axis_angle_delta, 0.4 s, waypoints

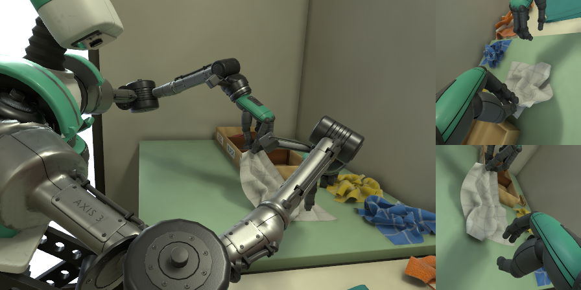R 597 -79 94, 10 25 -96, 38 89 26, 34, tips 15 22 124, 23 71 126, 6 71 125, -10 40 66, -22 39 59. L 552 137 138, 0 0 -100, -75 66 0, 0, tips 14 -38 125, 25 -48 125, 5 -49 125, -10 -43 56, -22 -41 51. Base. Camera 261 -689 377, 22 94 -26, 98 -21 4

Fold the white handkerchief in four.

right position: -0.5 -2.0 0.7; rotation: -0.22 0.32 -0.92 1.1; gripper: 3.8; thumb: 0.0 -0.2 0.0; index: 0.0 0.2 0.0; middle: 0.0 0.3 0.0; ring: 0.0 0.0 0.0; little: 0.0 -0.1 -0.1
left position: -0.6 -0.4 4.9; rotation: -0.04 -0.01 1.00 5.6; thumb: 0.3 -1.9 -0.7; index: -0.4 0.9 -0.3; middle: 0.0 0.8 -0.4; ring: 0.0 0.0 0.0; little: 0.1 0.1 0.1
base: 0.0 0.0 0.0
